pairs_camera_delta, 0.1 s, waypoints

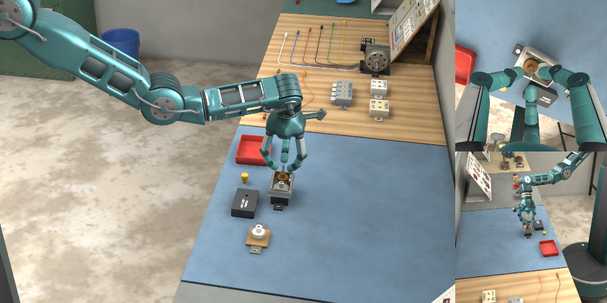R 136 27 1493, -1 84 54, -20 53 -82, 26, tips 0 -21 152, 18 11 153, -18 11 152. Camera 921, 0 -84 -54

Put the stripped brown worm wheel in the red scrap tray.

position x=+0 y=+22 z=+15 rotation rx=+0.4 ry=+0.7 rz=-0.4 grip=+1 thumb thumb_x=+0 thumb_y=-1 thumb_z=+0 index index_x=+1 index_y=+0 index_z=+0 middle middle_x=-1 middle_y=+1 middle_z=+0
